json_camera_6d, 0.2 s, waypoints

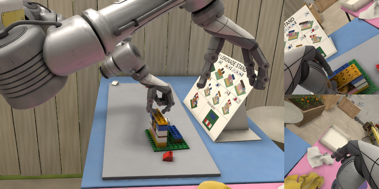R 188 -29 644, -2 94 34, 100 -1 9, 104, tips 9 -10 133, 25 112 135, 7 113 135, -11 113 131. L 60 65 1052, -1 95 31, -98 6 -20, 4, tips 17 -37 122, 19 -67 124, 7 -47 80, -11 -44 71. Base. Camera 538, 2 -94 -34
{"right": {"position": [0.188, -0.029, 0.644], "rotation": [-0.083, -0.339, 0.937, 0.996, -0.005, 0.086], "gripper": 0.104, "thumb": [0.009, -0.010, 0.133], "index": [0.025, 0.112, 0.135], "middle": [0.007, 0.113, 0.135], "ring": [-0.011, 0.113, 0.131]}, "left": {"position": [0.060, 0.065, 1.052], "rotation": [0.206, 0.309, -0.928, -0.978, 0.060, -0.197], "gripper": 0.004, "thumb": [0.017, -0.037, 0.122], "index": [0.019, -0.067, 0.124], "middle": [0.007, -0.047, 0.080], "ring": [-0.011, -0.044, 0.071]}, "base": [0.000, 0.000, 0.000]}

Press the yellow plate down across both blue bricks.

{"right": {"position": [0.187, -0.029, 0.644], "rotation": [-0.083, -0.339, 0.937, 0.996, -0.005, 0.086], "gripper": 0.104, "thumb": [0.009, -0.010, 0.133], "index": [0.025, 0.112, 0.135], "middle": [0.007, 0.113, 0.135], "ring": [-0.011, 0.113, 0.131]}, "left": {"position": [0.060, 0.065, 1.054], "rotation": [0.203, 0.336, -0.920, -0.979, 0.050, -0.198], "gripper": 0.002, "thumb": [0.017, -0.039, 0.122], "index": [0.019, -0.062, 0.123], "middle": [0.007, -0.047, 0.080], "ring": [-0.011, -0.044, 0.072]}, "base": [0.000, 0.000, 0.000]}
